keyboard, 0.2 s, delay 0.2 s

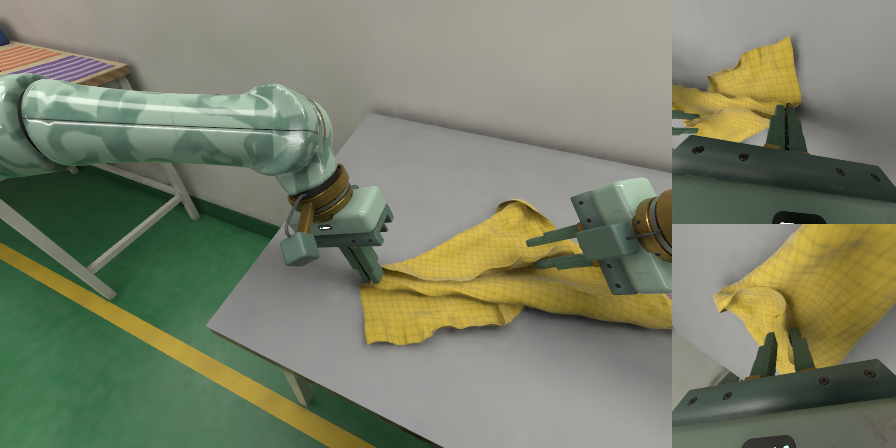R 285 306 224, -22 88 43, 22 47 -85, 20. L 48 318 199, 46 86 -20, -78 51 36, 2. Base. Head 0 48. Camera 489, 0 74 67, 100 0 0

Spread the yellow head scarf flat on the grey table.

R> d1 r14 s3 z7 L> z3
